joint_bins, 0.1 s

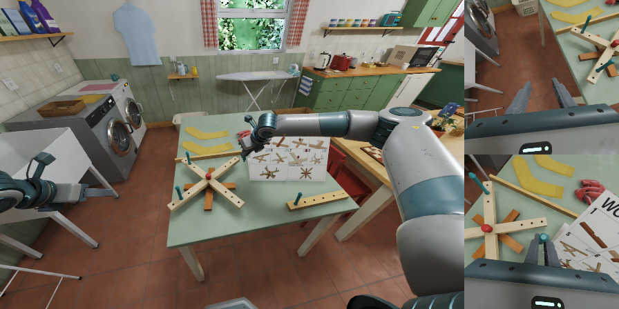R joints 92 42 -102 106 -115 59 53, 711 -178 178, 47 17 -87, 33 -94 0, 12. L joints 22 69 -14 135 -121 82 39, 543 391 220, 58 -9 -81, -14 -99 1, 56. Torso joints 723. Base. Head -10 40. Camera 139 -14 678, 75 -13 -65, -17 -98 0

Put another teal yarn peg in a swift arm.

125 120 128 118 128 126 125 1 128 128 128 128 128 128 128 112 128 128 128 128 128 128
